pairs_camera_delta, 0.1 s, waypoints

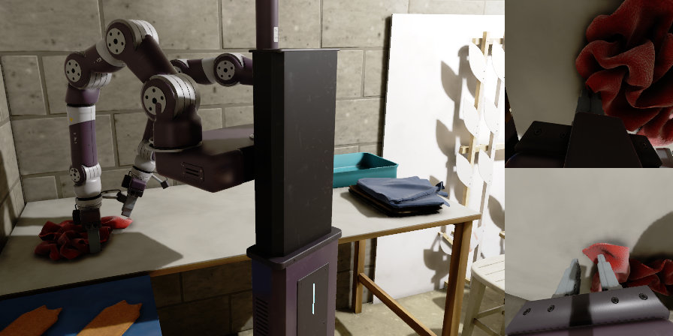R -421 142 1408, -39 91 15, 26 26 -93, 33. L -445 224 1191, 2 96 27, -34 -24 91, 5. Base. Camera 1342, -2 -96 -27

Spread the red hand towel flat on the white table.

R: position x=+5 y=-23 z=-5 rotation rx=-0.1 ry=+0.2 rz=+0.1 grip=+11 | L: position x=+1 y=+3 z=+0 rotation rx=-0.1 ry=+0.3 rz=-0.2 grip=+2 | base forward=+0 left=+0 turn_left=+0.0
